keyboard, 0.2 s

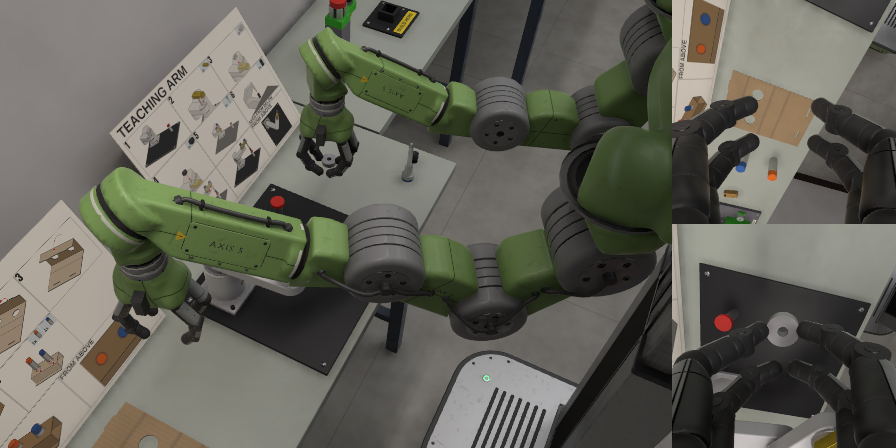R -15 970 880, -1 100 1, 97 1 -23, 22, tips 18 -19 147, 18 18 146, -18 10 144, -18 -10 143. L -232 855 478, 0 100 0, 99 0 -14, 43, tips 18 29 146, 18 -30 147, -18 -30 147, -18 30 147. Base. Camera 1155, 0 80 61, 100 0 0

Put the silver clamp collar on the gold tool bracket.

R> d3 r24 s48 e8 x16 thumb 0 1 -1 index 0 -1 -1 middle 0 -2 -1 ring 0 2 -1
